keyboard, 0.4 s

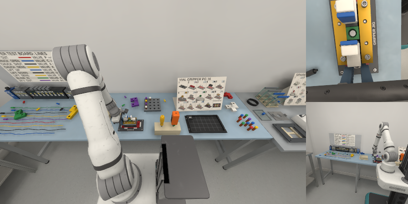R -240 695 445, 17 98 0, 1 0 -100, 13. Base. Head -90 46. Camera 737, 0 72 70, 100 0 0

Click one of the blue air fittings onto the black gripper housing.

> z12
